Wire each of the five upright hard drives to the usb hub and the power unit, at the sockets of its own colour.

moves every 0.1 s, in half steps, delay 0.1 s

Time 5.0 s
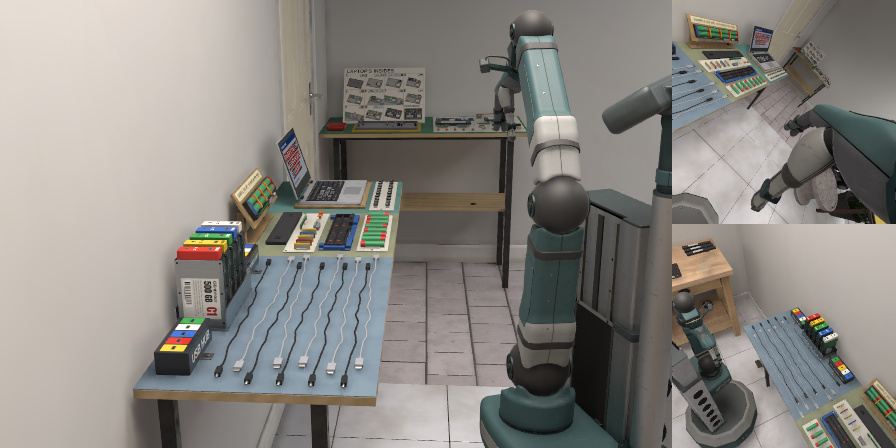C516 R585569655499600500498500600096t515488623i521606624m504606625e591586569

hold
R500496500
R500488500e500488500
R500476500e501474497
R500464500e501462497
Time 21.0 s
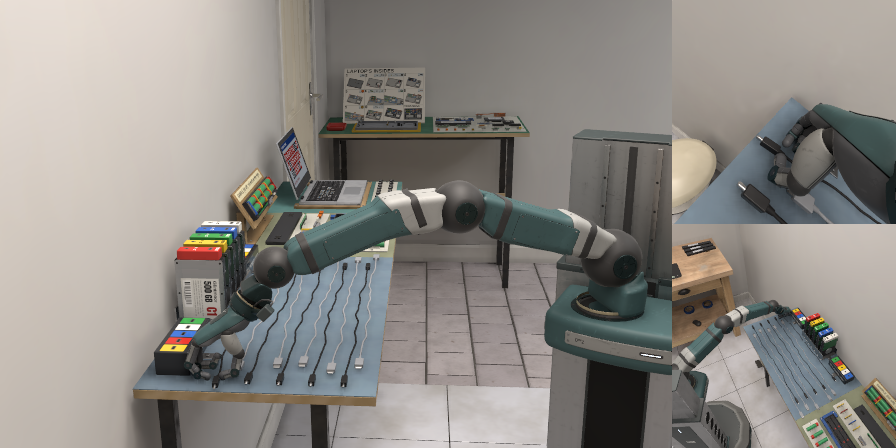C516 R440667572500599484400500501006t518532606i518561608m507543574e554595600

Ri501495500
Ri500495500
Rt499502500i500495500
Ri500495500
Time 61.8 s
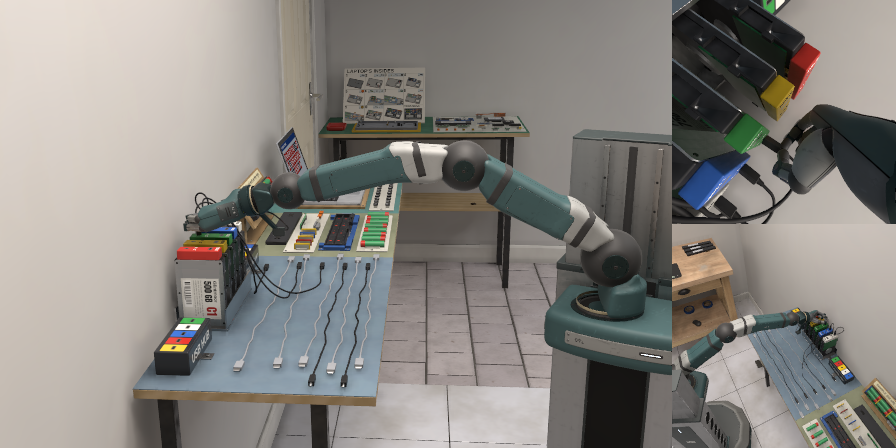C516 R419614656434524571429511430000t517539605i519554610m506545563e560581626

Rt505523484
Rt504520487i505479483m500500501
Rt502509494i502491491m500500502
Rt501496501i500504497m500499507
Rt500492502i498508498m500497509
Rt499491503i495508498m500498508
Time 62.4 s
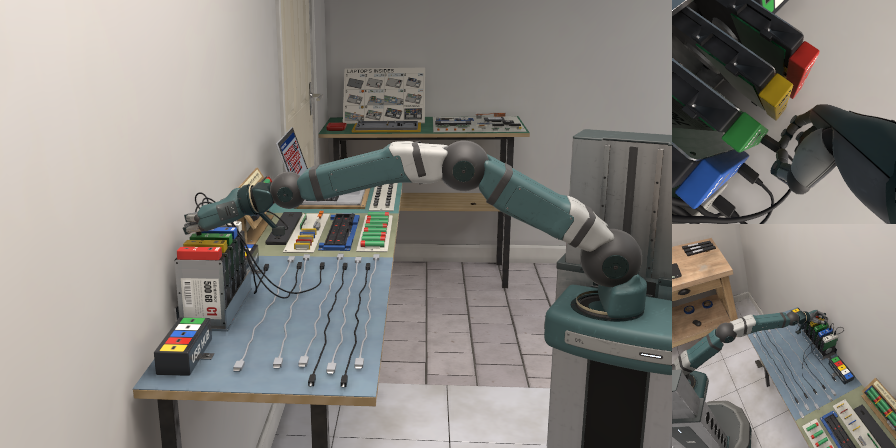C516 R419614656434524571429511430000t518537605i521557608m506544567e560581626

Rt500492502i497507499m500500506
Rt500495500i499502500m500501502
Rt500500499m500501501
R505500497t500502499
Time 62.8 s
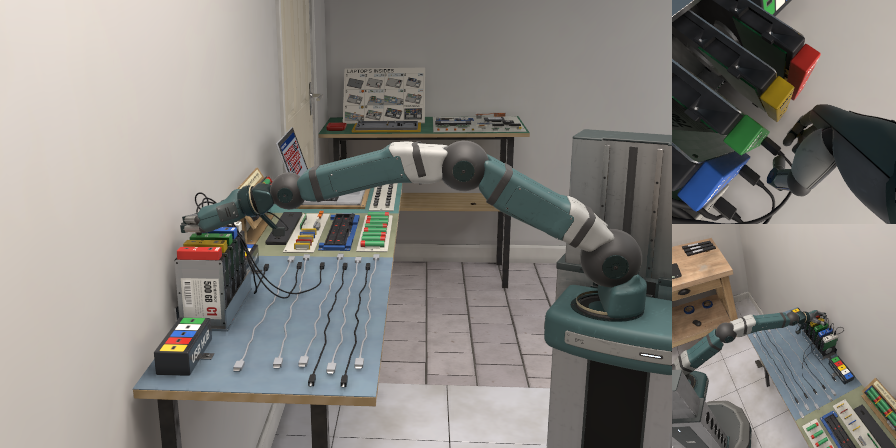C516 R419614656434524571429512430010t517528607i518564607m506543574e560581626

R512502492499500498500t500503499i500499500
R519500482499498498500
R525494473
R529488468499496498500
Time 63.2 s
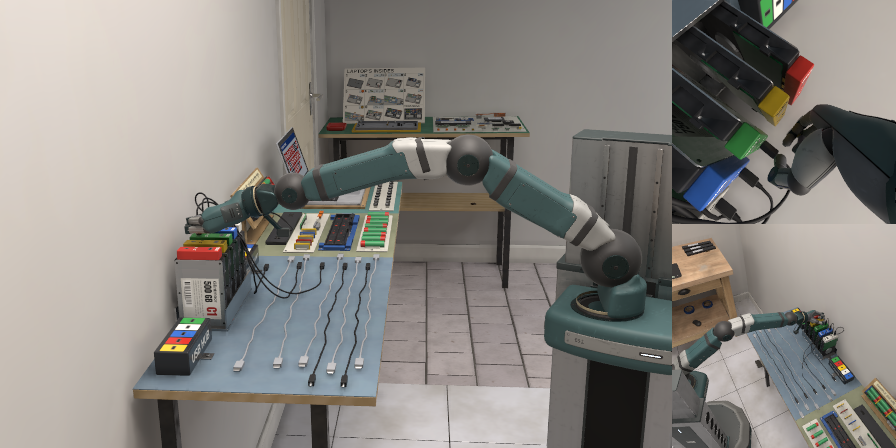C516 R422614653433525570430512429007t517531606i518563608m506543574e562578625

R534484465499496498500i500499500
R536490457492498498500i500498499
R538504448481500496500t501503498i501496498m500500498
R537514444471502493500t501500500i500499500m500501501
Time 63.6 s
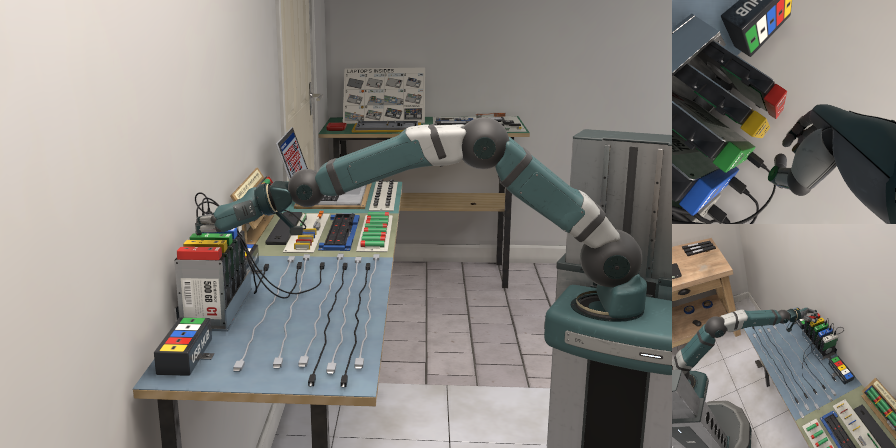C516 R430612644432529567432509427006t517532606i518562607m506543574e568569622

R539518440467504491500i500501501
R540516442466504489500t500499501
R536516442466506489500
R535516445465508487500
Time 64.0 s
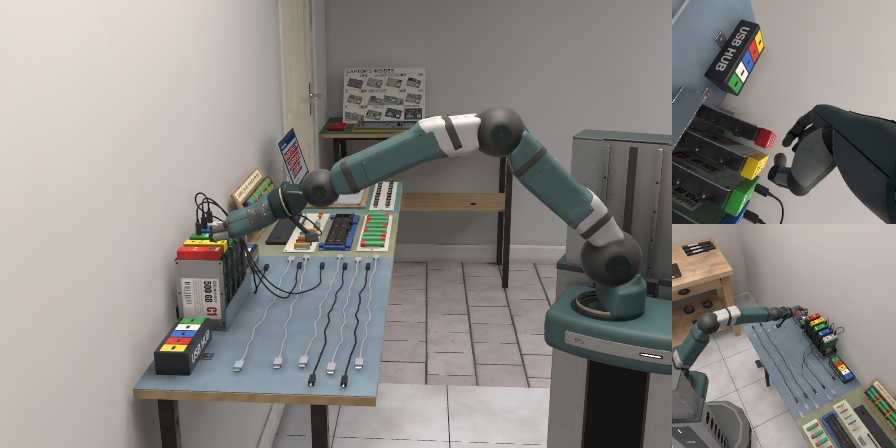C516 R439617632436548560430496429006t518532606i518562608m506544575e574563618

R534516446467508486500
R532514447468508488500
R531516450468510488500
R531514450467512486500
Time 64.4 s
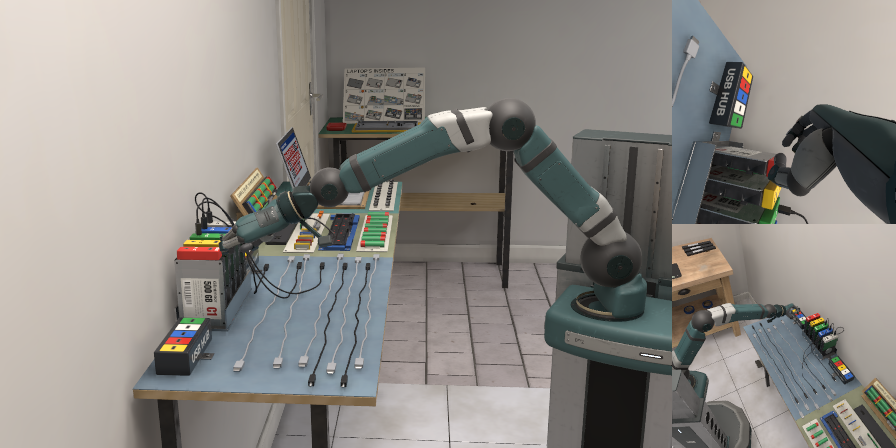C516 R446621620445568549425485436006t518532606i518562608m506544575e579559615

R531514450467512486500
R531514450469512487500
R531516450470512484500
R530514451470514484500
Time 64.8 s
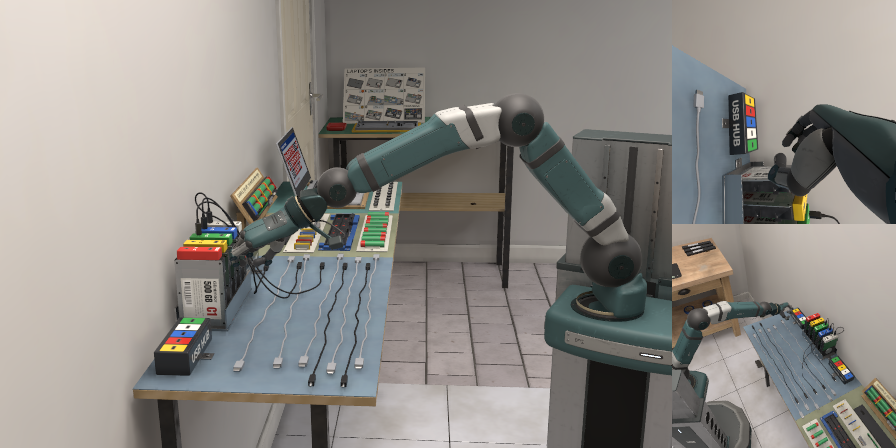C516 R454625609456583535418479447006t518532606i518562608m506544575e582557613

R530516451471514486500
R531516450471516486500
R530518448470516484500
R530522448472516483500
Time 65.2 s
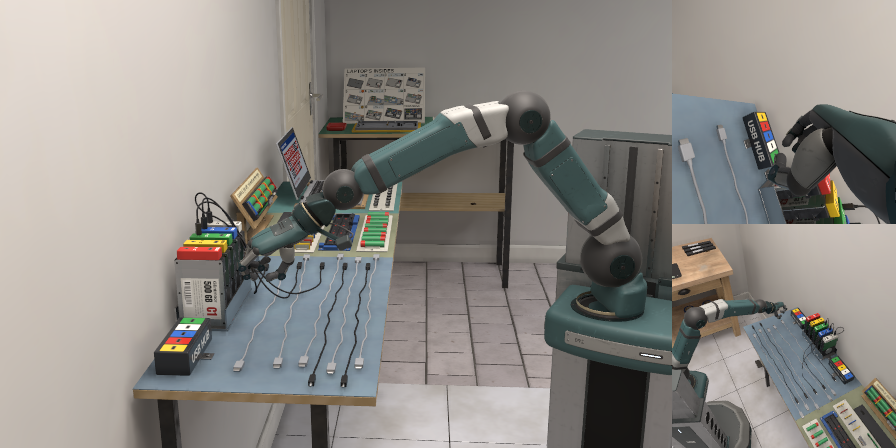C516 R461629597469593519410478462006t518532606i518562608m506544575e584556611

R531526450473516482500
R531530450474518483500
R531536450474518483500
R531544450476520482500
